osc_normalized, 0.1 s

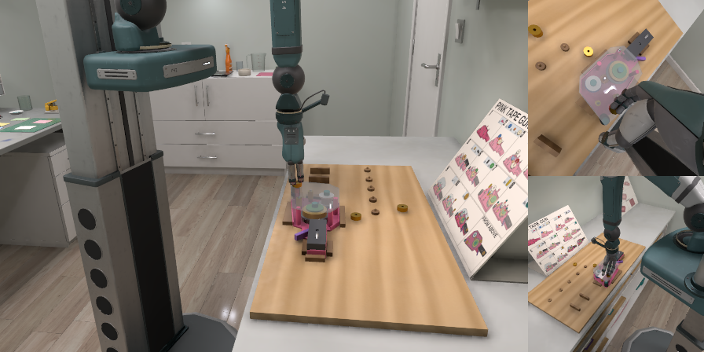R 386 133 111, -17 58 -80, 24 -76 -60, 49, tips 15 14 124, 24 78 125, 7 78 125. Base. Camera 771 -843 493, -41 84 -36, 90 43 -3

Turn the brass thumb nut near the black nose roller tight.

[0.004, -0.004, 0.008, 0.000, 0.000, 0.000, -0.52, 0.000, 0.000, 0.000, 0.000, 0.000, 0.000, -0.002, 0.013, 0.002, 0.000, 0.000, 0.000]
